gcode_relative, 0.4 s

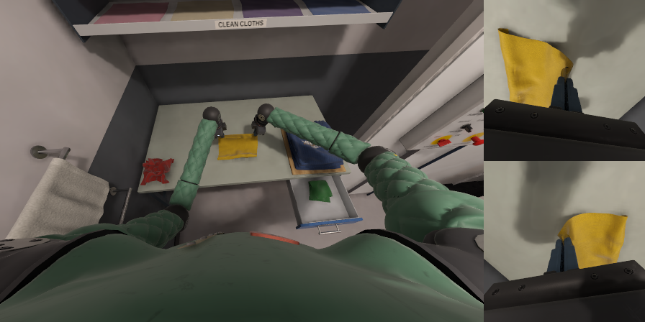R 807 -87 897, 19 18 -97, -97 -9 -21, 3. L 788 118 900, 22 -14 -96, 97 9 21, 2. Base. Head 0 58. Camera 134 -2 1664, 52 0 -85, 0 -100 0

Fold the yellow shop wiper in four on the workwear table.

T1 G91 G1 X-2.0 Y-0.6 Z6.8 A0.1 B-1.0 C0.0 S0.0
T2 G91 G1 X-2.2 Y-0.2 Z6.9 A0.0 B-1.0 C0.0 S0.0
